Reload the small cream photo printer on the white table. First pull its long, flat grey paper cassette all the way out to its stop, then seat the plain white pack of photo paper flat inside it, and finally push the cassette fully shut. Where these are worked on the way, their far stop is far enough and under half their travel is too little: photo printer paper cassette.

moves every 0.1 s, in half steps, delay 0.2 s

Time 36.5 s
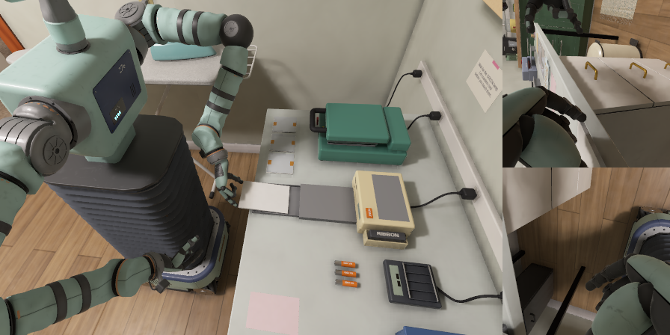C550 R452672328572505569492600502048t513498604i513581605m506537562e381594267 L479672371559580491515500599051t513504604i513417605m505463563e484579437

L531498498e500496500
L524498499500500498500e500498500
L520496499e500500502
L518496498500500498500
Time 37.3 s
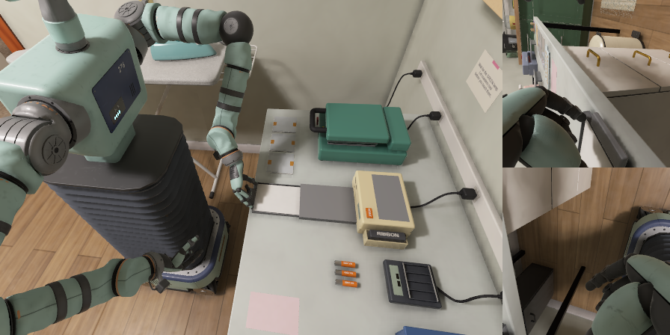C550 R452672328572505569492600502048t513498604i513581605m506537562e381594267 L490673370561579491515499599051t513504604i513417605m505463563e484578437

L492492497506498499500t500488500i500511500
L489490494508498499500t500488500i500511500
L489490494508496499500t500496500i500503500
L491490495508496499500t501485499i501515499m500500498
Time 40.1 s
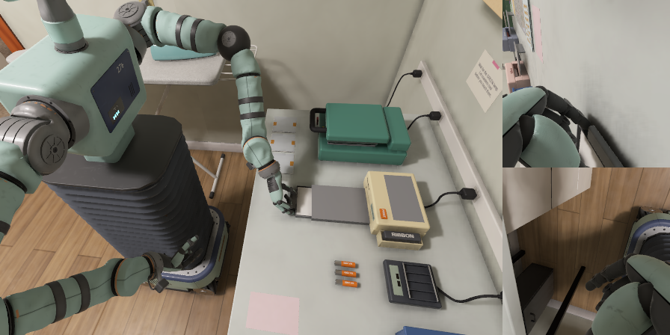C550 R451672328572505569492600502048t513498604i513581605m506537562e381594267 L520674362567574503510488599035t510494604i513430605m505463563e483585433

Lt503492500i500507500
Li501503500m500500497
Lt505496500i501498500m500500497
L501504504t505498500i501496500
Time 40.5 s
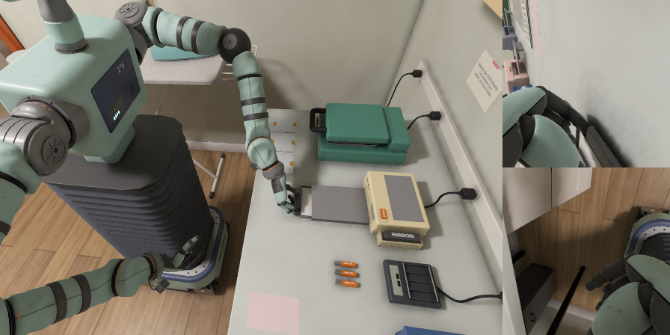C550 R451672328572505569492600502048t513498604i513581605m506537562e381594267 L522675361568573503510487599029t508492604i512436605m505463560e483587433

L502496502i500496500
L502484502t504500500
L495472503498500502500t503502501i499494501m500500502
L489464509494502501500t501506501i499492501m500500504
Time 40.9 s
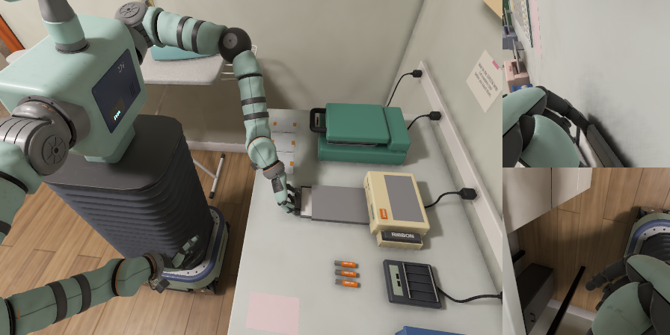C550 R452672328572505569492600502048t513498604i513581605m506537562e381594267 L523674362568574503510487599029t509490604i514434605m505463557e483587434

L477466519488504502500t501509500i500491500m500500505
L470468530483508504500
L460464541485508504500
L453458550491504505500i500498500
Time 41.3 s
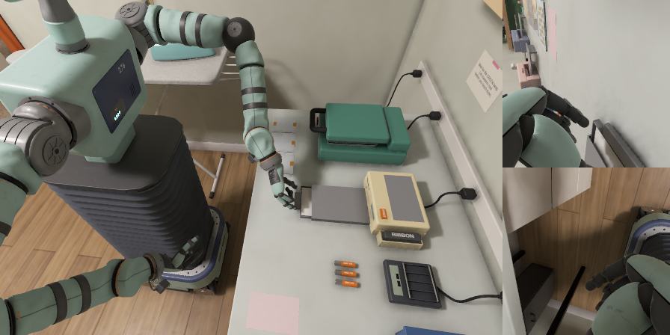C550 R452672328572505569492600502048t513498604i513581605m506537562e381594267 L519668364566575497512494599040t512496605i513425606m505463561e485583440

L448452556
L444448559499500504500e500450559
L443448561e496446556
L443450561501500504500e492450555
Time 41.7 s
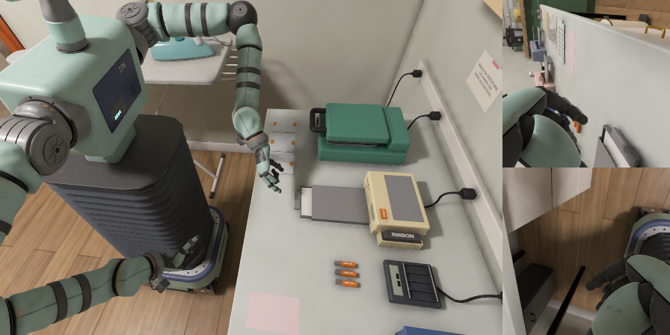C550 R452672328572505569492600502048t513498604i513581605m506537562e381594267 L509658375564576490515500599045t513500604i513422605m505463562e487579457

L448454558501500506500e489454553
L455458552e486460543
L464466542501500504500
L474476529
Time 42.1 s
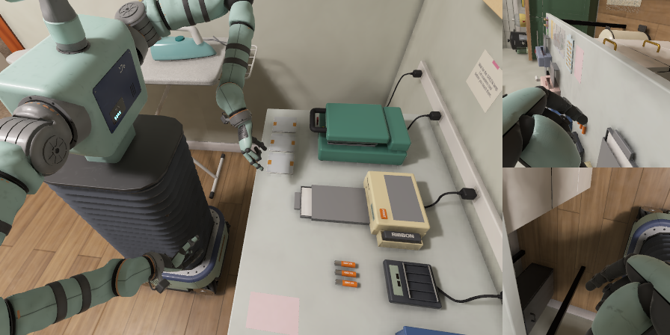C550 R452672328572505569492600502048t513498604i513581605m506537562e381594267 L498649386562578490515500599045t513500604i513422605m505463562e486568470

L486488514
hold
hold
R506490503505504505500t500503500i500498500 Lt500497500i500502500
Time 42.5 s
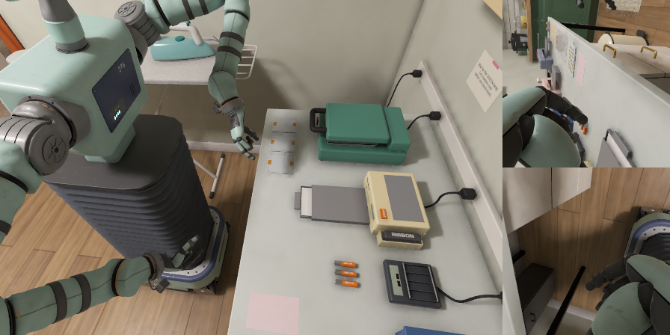C550 R452672328572505569492600502048t513498604i513581605m506537562e381594267 L493644392561579491515500599045t513500604i513422605m505463562e484563475

R514482502509510509500t500509500i500492500 Lt500491500i500508500
R522474503512514514500t500512500i500488500 Lt500487500i500511500
R530468504516518518500t500512500i500489500 Lt500488500i500511500
R534466505519520521500t500511500i500489500 Lt500490500i500511500
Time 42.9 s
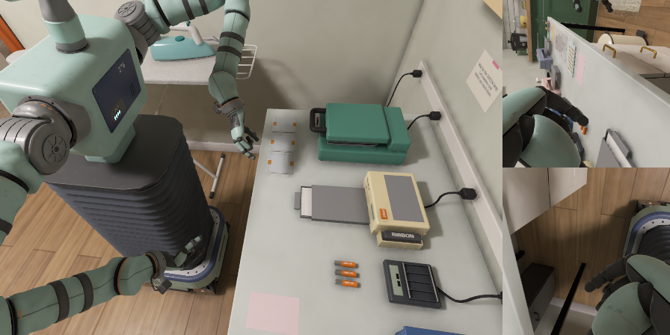C550 R454669328575505566487599507041t513503604i513576606m506537562e382593267 L493644392561579491515500599038t513495604i513426606m505463562e483563475

R536466503519520521500t500505500i500493500 Lt500491500i500511500
R536464505519520521500t500507499i500491499 Lt500493500i500505500
R536462505519522521500t500498500i500498500 Lt500498500i500504500
R536464505519522521500t500503500i500498500 Lt500498500
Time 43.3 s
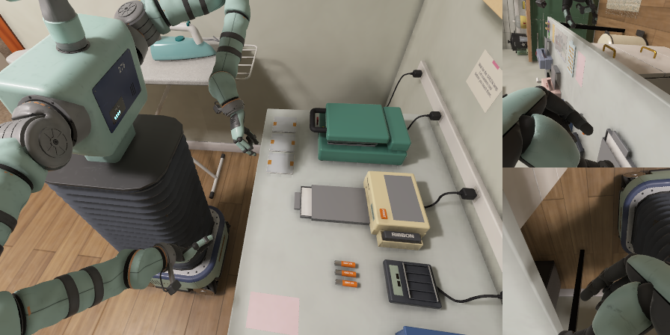C550 R463663328583509555474593524023t513514604i513564606m506537562e390586266 L493644392561579491515500599019t513482604i513440606m505463562e484563475

R536464505519520521500t501507499i501492498 Lt500495499i500509498m500500499
R537466507519520521500t502521495i503479494m500500498 Lt500499500i500501500m500501500
R541472510519522521500t500500501i499500500m500500501 Lt500499500
R546478514519522521500t499495501i498508502 Lm500500501
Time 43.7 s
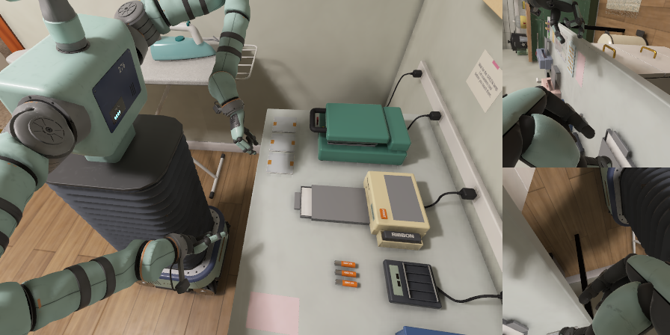C550 R471656328589516542465583543015t513519604i514557604m506537562e399579266 L493644392561579491515500599012t513478604i513445605m505463562e484563475

R552484517519520521500
R560492520519520521500
R565498525519520521500
R567504527517522521500
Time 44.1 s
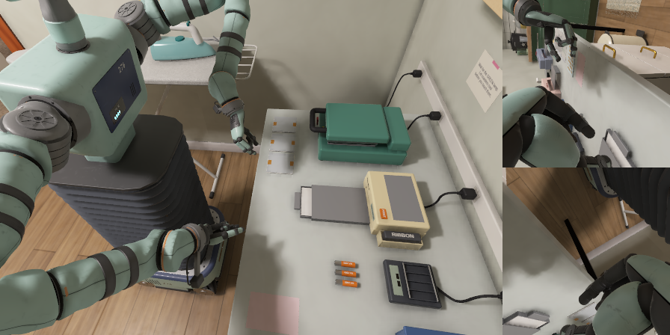C550 R482652330592525530461569561017t512519604i512560605m506537563e410574268 L493644392561579491515500599013t513479604i513443606m505464563e484563475

R569508529517522521500
R570510532519522521500
R571510530519522521500e584494548 L498498500
R571512530519520521500e587486558 L508510489498500498500
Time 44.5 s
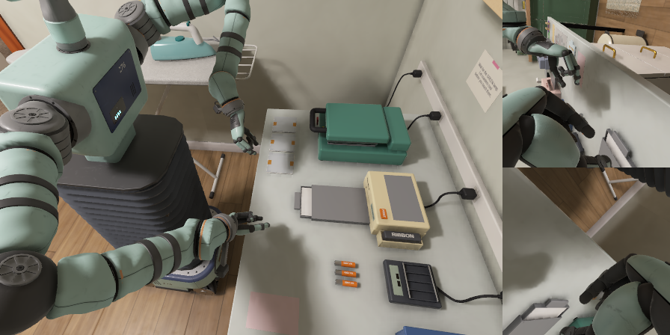C550 R498655336591537520462552577018t512518604i512561605m506537563e425576273 L493644392561579491515500599013t513479604i513442606m505463563e484563475

R571512530519520521500e584486566 L519524476499500496500
R571512530519522521500e579492571 L529536464499500494500
R571510530517522521500e572492576 L532542454499500494500
R571510528517522521500e564502577 L535544452499500492500
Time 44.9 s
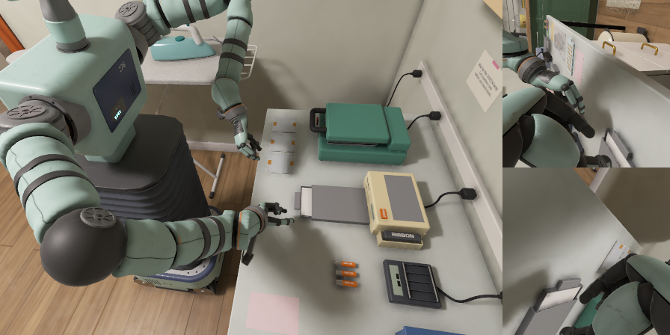C550 R512658341587548513467535588018t512518604i512561605m506537563e444574285 L495647389562578491515500599013t513479604i513442606m505463563e485566472

R571510528519522521500e553516572 L534542454499500492500
R571510530519522521500e545528569 L532542454497498492500
R569510527518522519500e539536568 L534544454497498492500
R565514525516520518500e532546565 L534544456499500494500
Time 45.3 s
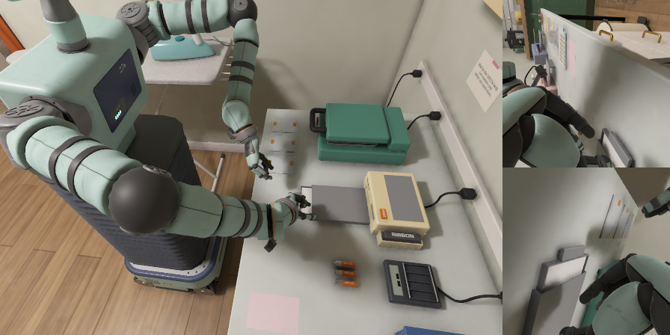C550 R529662347580560508478517596018t512518604i512561605m506537563e458574302 L503657379566575491515499599013t513479604i513442606m505463563e487576462

R558520522514516516500e524556562 L531542462499500494500
R538530515509510507500e514564546 L526538475
R521536507e504564533 L522532487
R508532501500502500500e501554522 L519528493
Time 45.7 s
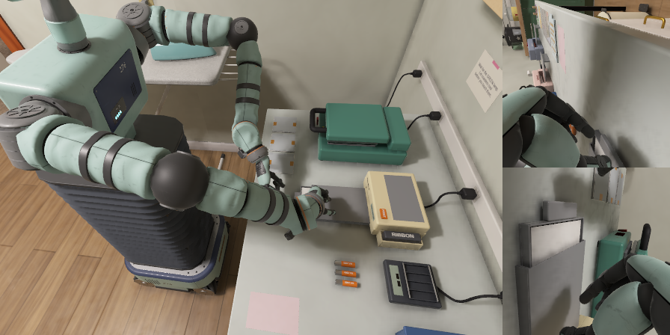C550 R545667353570571505491501600018t512518604i512561605m506537563e465582316 L512669368569571490514500599013t513479604i513442606m505463563e487588452

R500524500e498542512 L517524494
R498512500 L521514497
R496510499i501500500 L527504498
Rt502500500 L531498496
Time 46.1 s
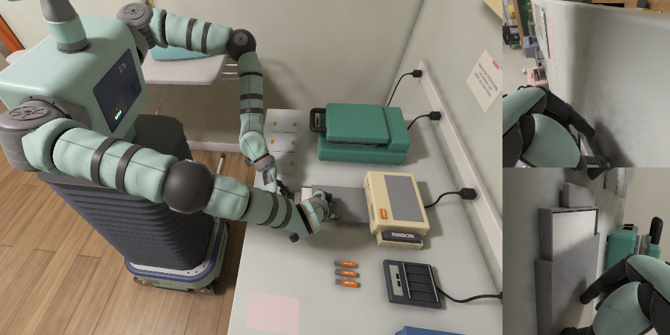C550 R548672354570571505492500600018t512518604i512560605m506537563e465592320 L516675366570571490514500599013t513479604i513442606m505463563e485594449

L533498496
L533500496
Rt503501501i502500501 L529498496
L525498497t499501500i499500499
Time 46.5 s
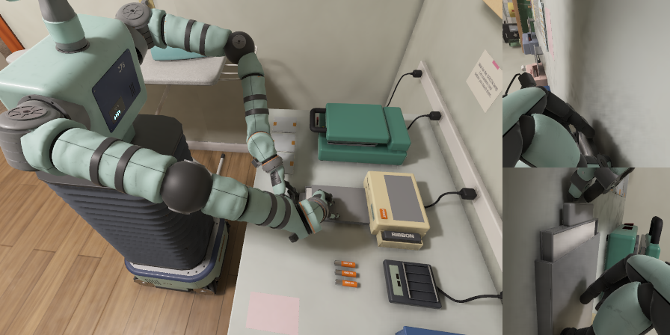C550 R548672354571570505493500600019t511517604i512561605m506537563e465593321 L523675365570571490514500599013t514479604i513442606m505463563e485596447

L522500499
Ri502500500 L514500500t498500500
Rt504501500 Li499500500
Ri503500500 Lt499496500i500503500m500500499
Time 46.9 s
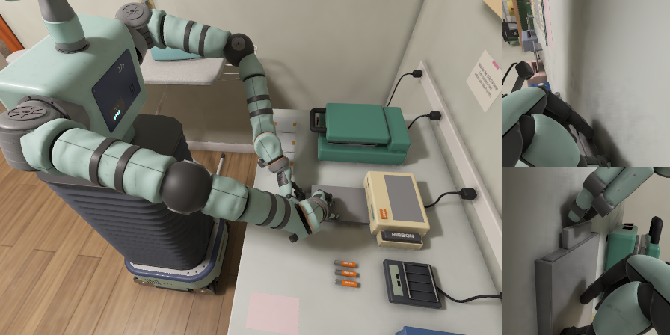C550 R548672354571570505493500600018t511518605i512561606m506537563e465593320 L527675365570571490514500599013t513479604i513443605m505463563e484596446

Lt500489498i501510498m500500497
Rt505501500 L502498500t501486496i502513496m500500498
L488494500t500495499i501503500
R494508499 L471488504t499516502i499483503m500500501
R492496499t505500500 L460472515t499529503i498470503m500500502
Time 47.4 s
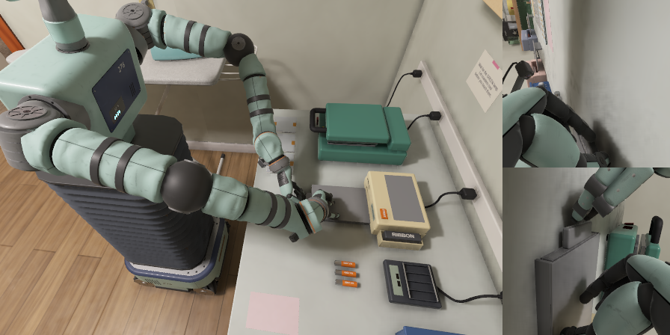C550 R548672354571570505493500600018t512518605i512561605m506537563e465593321 L527675365570571491514500599002t514472603i514451603m505463561e484596446

R488480496t505497500i503502500e497482479 L454456524t499526501i499474501e510456528
R478466487t504490500i502508500 L451444536e511444538
R463456477t499486500i499514500 L447436547e507444549
R449450471t497485500i498515500 L446434559t500503500e504444561
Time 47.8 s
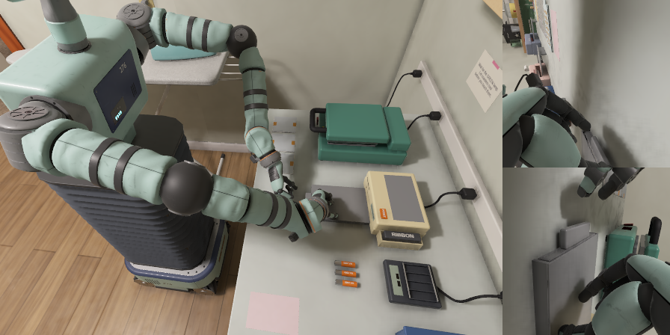C550 R547672354570571505493500600018t514518605i514561605m506537563e465591318 L521672367570571490514500599028t513488605i512431606m505463562e486590451

R438450467500500500500 L449436566e498444560
R428454464t498494500 L453440564
R422456463500502500500 L456444559
R420460463 L466458546
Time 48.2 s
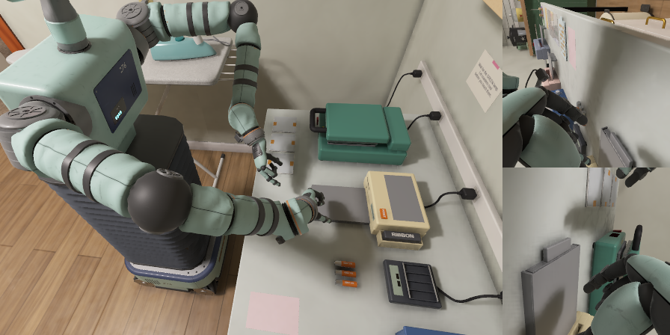C550 R539662348571571504493501600039t515504605i514576606m506537563e459579303 L510658378570571490514500599044t512499604i512422605m505463563e487578464

R420462465502502502500 L476470531
R424466467 L485484518
R431470471500502500500
R446476479
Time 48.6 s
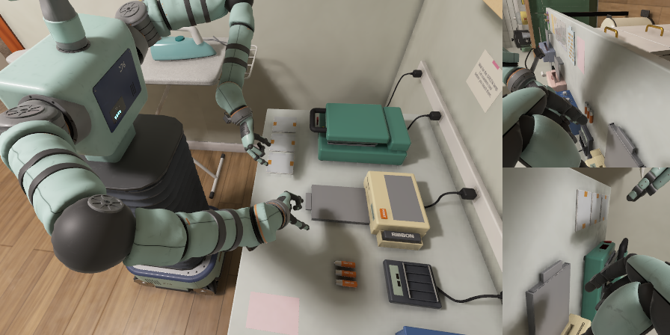C550 R520652339571571503495500600045t513500605i513578605m506537563e445571287 L501647390570571490514500599044t513500605i513422605m505463563e485570474

R463482487
R481490493
hold
L500496502
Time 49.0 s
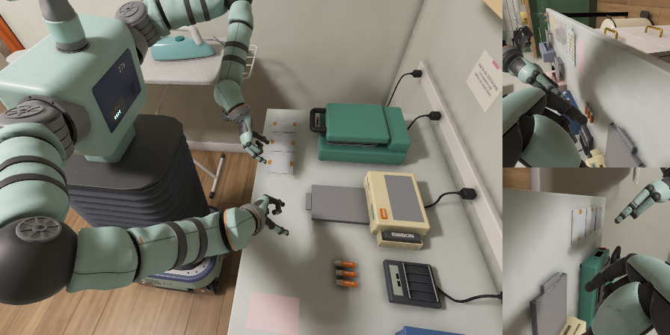C550 R509647334571570502496500600045t513500605i513578605m506537563e434567279 L500647390570571490514500599044t513500605i513422605m505463563e485569475

hold
hold
hold
L498498502
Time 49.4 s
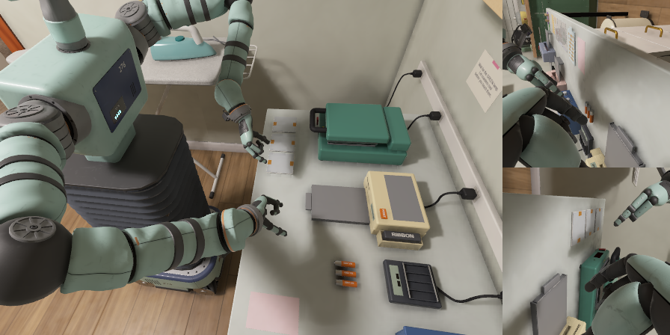C550 R508647333571571502496500600045t513500605i513578605m506537563e433566279 L501647390570571490514500599044t513500605i513422605m505463563e485569475

hold
hold
hold
hold
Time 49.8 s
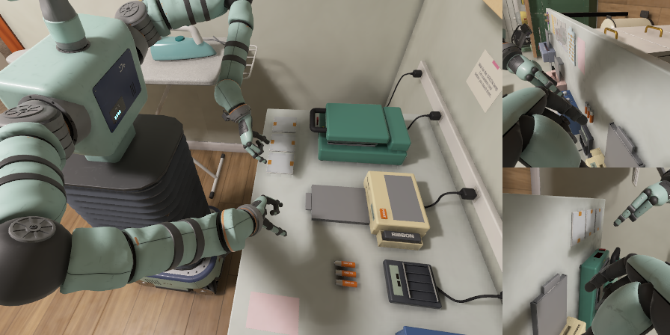C550 R508647333571571502496500600045t513500605i513578605m506537563e433566279 L501647390570571490514500599044t513500605i513422605m505463563e485569475

hold
hold
hold
hold
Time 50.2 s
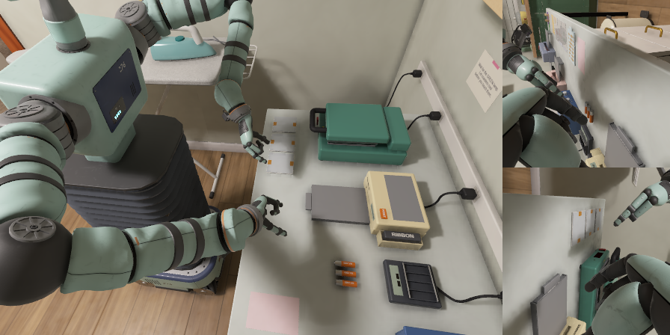C550 R508647333571571502496500600045t513500605i513578605m506537563e433566279 L501647390570571490514500599044t513500605i513422605m505463563e485569475

done
